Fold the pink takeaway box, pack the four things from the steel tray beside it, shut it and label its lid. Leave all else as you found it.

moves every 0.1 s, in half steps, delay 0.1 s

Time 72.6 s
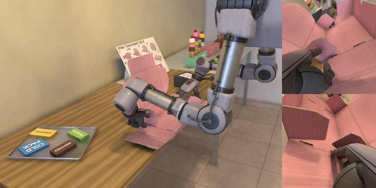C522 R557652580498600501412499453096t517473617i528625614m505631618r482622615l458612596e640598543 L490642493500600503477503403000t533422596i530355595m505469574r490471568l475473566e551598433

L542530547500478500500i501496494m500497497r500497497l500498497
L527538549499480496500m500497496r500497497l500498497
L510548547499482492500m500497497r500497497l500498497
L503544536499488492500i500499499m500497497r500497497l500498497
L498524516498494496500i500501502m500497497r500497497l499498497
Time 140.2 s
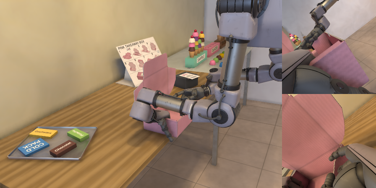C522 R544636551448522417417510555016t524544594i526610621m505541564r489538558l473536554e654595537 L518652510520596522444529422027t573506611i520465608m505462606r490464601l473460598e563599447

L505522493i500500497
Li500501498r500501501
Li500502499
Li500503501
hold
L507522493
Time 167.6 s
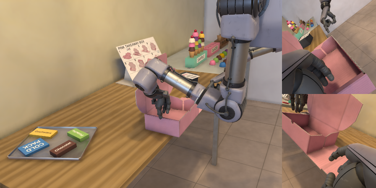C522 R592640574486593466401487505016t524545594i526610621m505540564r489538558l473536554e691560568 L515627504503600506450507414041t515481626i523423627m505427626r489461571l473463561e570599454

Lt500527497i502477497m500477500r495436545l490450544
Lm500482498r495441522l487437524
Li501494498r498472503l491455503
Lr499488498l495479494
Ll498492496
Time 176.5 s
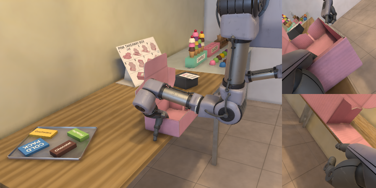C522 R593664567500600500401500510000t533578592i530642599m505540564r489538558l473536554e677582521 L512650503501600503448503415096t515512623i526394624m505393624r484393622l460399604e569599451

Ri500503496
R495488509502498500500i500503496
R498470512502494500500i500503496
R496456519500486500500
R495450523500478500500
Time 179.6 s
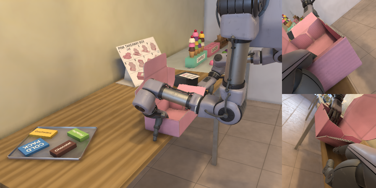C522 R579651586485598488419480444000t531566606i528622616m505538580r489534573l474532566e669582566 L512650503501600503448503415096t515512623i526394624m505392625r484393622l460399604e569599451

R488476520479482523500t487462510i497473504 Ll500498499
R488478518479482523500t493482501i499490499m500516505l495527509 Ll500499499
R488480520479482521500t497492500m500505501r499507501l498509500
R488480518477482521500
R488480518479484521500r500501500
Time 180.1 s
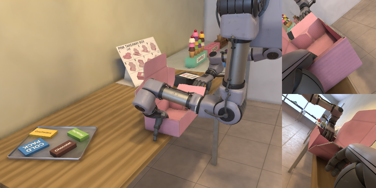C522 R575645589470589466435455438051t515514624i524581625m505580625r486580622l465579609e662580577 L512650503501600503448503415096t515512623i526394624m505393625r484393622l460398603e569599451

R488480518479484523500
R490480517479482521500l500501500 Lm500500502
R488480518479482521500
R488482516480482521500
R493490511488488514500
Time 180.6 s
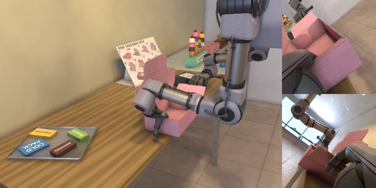C522 R571639592460573445456432441052t515513624i524580625m505580625r486580622l465581609e647583583 L512650503501600503448503415096t515512623i526394624m505393625r484393622l460398603e569599451

hold
hold
R504500501
hold
hold
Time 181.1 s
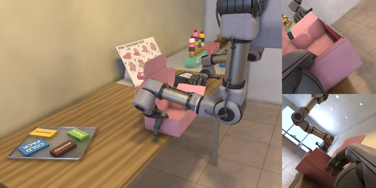C522 R570638593459569440461428442052t515513624i524580625m505580625r486580622l465581609e640583584 L512650503501600503448503415096t515512623i526394624m505393625r484393622l460398603e569599451

hold
R490498483
R477496463
R472484453500498500500
R474470457500496498500
R475462463502494498500 Lm500501503
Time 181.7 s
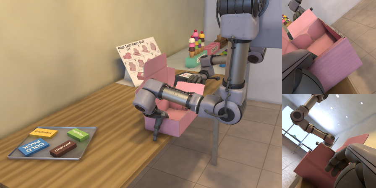C522 R566637586460569440462428442052t515513624i524580625m505580625r486580622l465581609e642585581 L512650503501600503448503415096t515512623i526394624m505393625r484393622l460398603e569599451

R475462463
R475460461502496500500m500501500
R476464459500496500500
R475472459500496500500
R469480450m500506501
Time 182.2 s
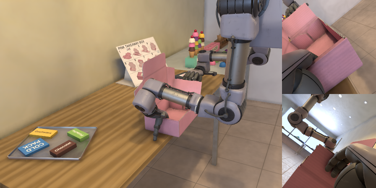C522 R560628576463571440463429440050t515513624i524580625m505576625r486580622l465581609e645587577 L512649504501600504448504415096t515512623i526394624m505395625r484393622l460398603e569599451

R464488442m500509501 Lm500497502
R464494438m500510502r500501500 Lm500496502
R463502436m500513502r500502500 Lm500494502
R466510442m500514502
R477508461m500514501 Lm500494502
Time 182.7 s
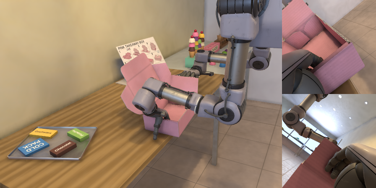C522 R553625564464570439464429440048t515513624i523578625m505574625r486580622l465581609e643592568 L512649504501600505447505415096t515512623i526394624m505396625r484393622l460398603e569599450

Ri501509501m500514502
Ri501509501m500512502 Lm500494502
Ri501508501
hold
Rm500506501
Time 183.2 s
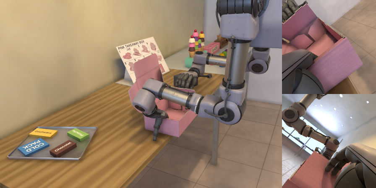C522 R550625559464570439464429440054t515513624i523580625m505584625r486581621l465581609e640594564 L512649504501600504448503415096t515512623i526394624m505394626r484393622l460398603e569599451

Rm500504501 Lm500495501
Rm500503502
Rm500502502
Rm500501501 Lm500495500
Ri500498500m500501501
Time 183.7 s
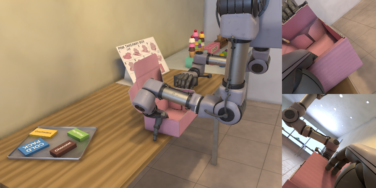C522 R549625559464570439464429440056t515513624i524584626m505584626r486581621l465581609e640594564 L512650503501600504448503415096t515512623i526394624m505393625r484393622l460398603e569599451

Ri500497500m500500501
Ri500497500
Rm500499500
hold
Rm500498500
hold
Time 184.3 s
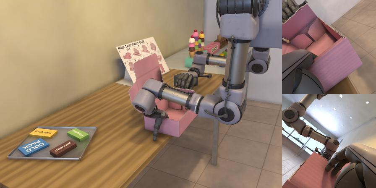C522 R549625559463570439464429440054t515513624i524581626m505583626r486581621l465581609e640594564 L512650503501600503448503415096t515512623i526394624m505393625r484393622l460398603e569599451

Ri500499499m500498500
Rm500497500 Lm500497501
hold
Rm500496500 Lm500497502
hold
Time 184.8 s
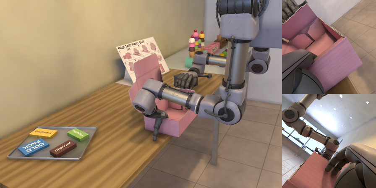C522 R549625559463570439464429440053t515513624i523580625m505582625r486581621l465581609e640594564 L512650503501600503448503415096t515512623i526394624m505393625r484393622l460398603e569599451

hold
Lm500497502
hold
Rm500498500
Lm500497501
hold
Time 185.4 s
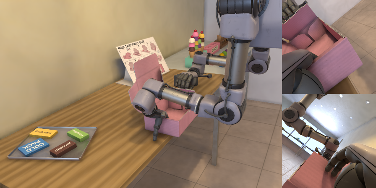C522 R549625559464570439464429440052t515513624i523580625m505580625r486581621l465581609e640594564 L512650503501600503448503415096t515512623i526394624m505393625r484393622l460398603e569599451

Lm500498501
Ri500500501
Lm500498502
hold
Rm500501500
Rm500502500
hold
Ri500501500
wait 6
Lm500498502
hold
hold
hold
hold
R496514486513500492500
R488524473526500484500
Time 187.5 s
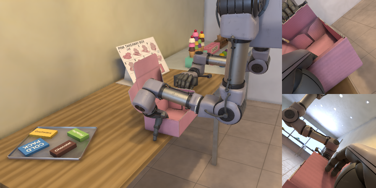C522 R549625559464570439464429440053t515513624i524580626m505580625r486581621l465581609e640594564 L512650504501600503448503415096t515512623i526394624m505394625r484393622l460398603e569599451

R486528472534500480500i500499500
R489528479536500479500
R494528489536500479500
R497530490534500480500
R499534494534500480500
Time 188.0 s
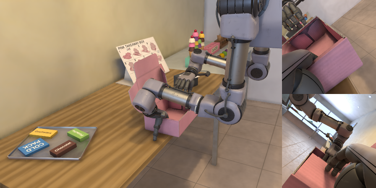C522 R547631554476588460455453424053t515513624i524581625m505581625r486581621l465581609e634598550 L512650504501600503448503415096t515512623i526394624m505394625r484393622l460398603e569599451

R502536500532500480500 Lm500497502
R504526501520500485500t500501500m500500501
R504512503
hold
Lm500499501
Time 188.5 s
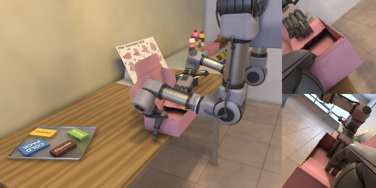C522 R547637554487597479450476417053t515513624i524580625m505581626r486581621l465581609e626600538 L512650503501600503448503415096t515512623i526394624m505392625r484393622l460398603e569599451

hold
Rm500498500 Lm500499501
hold
hold
Rm500497499
Lm500500502
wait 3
Ri500499500m500496500
hold
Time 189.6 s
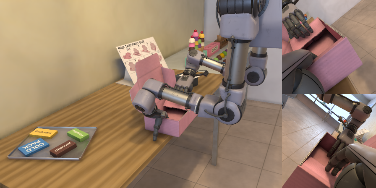C522 R547637554488597479450476417053t515513624i524580625m505582625r486581621l465581609e626600538 L512650503501600503448503415096t515512623i526394624m505393625r484393622l460398603e569599451

Lm500501502
Rm500496499
hold
hold
Rm500496499
Lm500501503
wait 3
Rm500496500 Lm500501502
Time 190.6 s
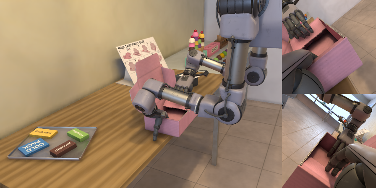C522 R547637554488597479450476417052t515513624i523580625m505581625r486581621l465581609e626600538 L512650503501600503448503415096t515512623i526394624m505393625r484393622l460398603e569599451

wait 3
Lm500501502
hold
hold
R504502503500500500500
Ri500501500
Lm500502502
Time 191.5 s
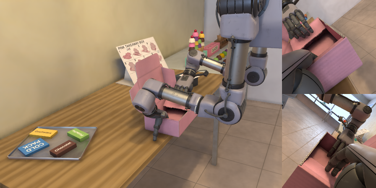C522 R547637554487597479450475417052t515513624i523580625m505580625r486581621l465581609e626600538 L512650503501600503448503415096t515512623i526394624m505393625r484393622l460398603e569599451

hold
hold
hold
Ri500499500
hold
hold
Lm500502503
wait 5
Rm500495499
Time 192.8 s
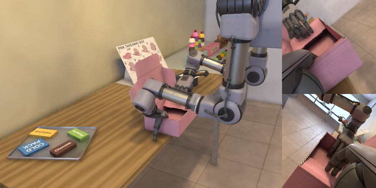C522 R547637554487597479450475417052t515513624i523580625m505580625r486581621l465581609e626600538 L512650504501600504448503415096t515512623i526394624m505393625r484393622l460398603e569599451

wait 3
Rm500496499
Ri500499500m500497499r500499500l500498500
R502508502502494498500t500504500i500496500m500499500r500496500l501495500
R502518500504488498500t500505500i500495500m500500501r500495500l501494500
R502524500506488497500t500505500i500500499m500500501r500495500l501494500
R504528501508496497500t500502500i500499500r500496500l500498500 Lm500501502
R504528501507500495500t500506499i500498500m500498499
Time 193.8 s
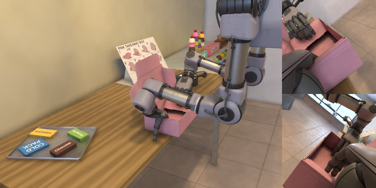C522 R547640554490598481455478413047t515517624i523577625m505580626r487576622l466574609e623600538 L512650504501600504448503415096t515512623i526394624m505394625r484393622l460398603e569599451

R504530501505502495500t500506499i500496500m500497499r500498500l500499500
R504526503506502497500t500506499r500498500
R504526503506502497500t500506500i500497500m500497500r500498500l500498500
R502520502t500506500i500497500r500498500 L504514498m500500502
R502512502t501506500i500496500m500497500r500498500l500498500 L504502498
